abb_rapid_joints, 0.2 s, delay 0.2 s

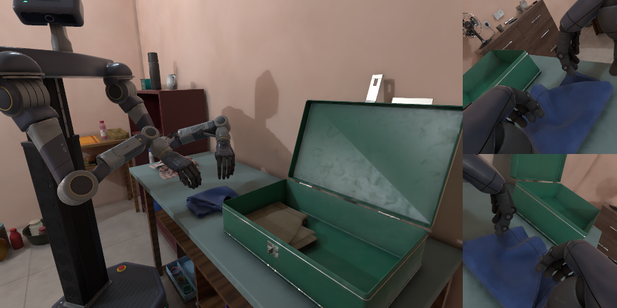R joints -3 30 -66 94 -21 -93 87, 457 57 86, 24 12 -96, 92 -33 19, 53, tips 15 13 124, 21 81 126, 4 81 125, -13 82 122, -28 84 109. L joints 9 35 7 69 44 -98 -71, 542 161 87, -1 -20 -98, -39 90 -18, 55, tips 15 -13 124, 21 -82 125, 4 -83 125, -13 -83 122, -28 -85 109. Torso joints 591. Base. Camera 844 -742 450, -26 92 -28, 97 26 -3
T_ROB_R: MoveAbsJ [-2.8,29.7,-65.8,93.7,-20.8,-93.1,87.4], vmax, fine, tool0;
T_ROB_R: g_MoveTo 53.0;
T_ROB_R: Set_thumb [14.8,13.4,124.4];
T_ROB_R: Set_index [20.8,81.3,125.6];
T_ROB_R: Set_middle [3.6,81.5,125.4];
T_ROB_R: Set_ring [-12.9,81.9,121.8];
T_ROB_R: Set_little [-27.7,83.8,109.2];
T_ROB_L: MoveAbsJ [8.7,35.4,7.1,69.1,43.8,-97.9,-71.2], vmax, fine, tool0;
T_ROB_L: g_MoveTo 54.7;
T_ROB_L: Set_thumb [15.0,-12.9,124.1];
T_ROB_L: Set_index [21.0,-81.9,125.3];
T_ROB_L: Set_middle [4.3,-83.4,125.1];
T_ROB_L: Set_ring [-12.7,-82.8,121.9];
T_ROB_L: Set_little [-27.8,-84.7,109.3];
Set_torso [591.4];
Set_base [0.0,0.0,0.0];

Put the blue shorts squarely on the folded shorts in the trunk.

T_ROB_R: MoveAbsJ [-3.0,26.7,-67.9,88.1,-25.7,-87.7,91.9], vmax, fine, tool0;
T_ROB_R: g_MoveTo 51.1;
T_ROB_R: Set_thumb [14.9,13.7,124.4];
T_ROB_R: Set_index [20.9,79.7,125.6];
T_ROB_R: Set_middle [3.6,79.9,125.4];
T_ROB_R: Set_ring [-12.9,79.9,121.8];
T_ROB_R: Set_little [-27.7,82.5,109.1];
T_ROB_L: MoveAbsJ [9.2,32.1,8.0,66.3,44.9,-93.1,-75.8], vmax, fine, tool0;
T_ROB_L: g_MoveTo 53.2;
T_ROB_L: Set_thumb [15.0,-12.7,124.1];
T_ROB_L: Set_index [20.9,-80.9,126.3];
T_ROB_L: Set_middle [4.0,-81.2,125.1];
T_ROB_L: Set_ring [-12.7,-81.4,121.9];
T_ROB_L: Set_little [-27.8,-83.8,109.3];
Set_base [-0.1,0.2,0.0];
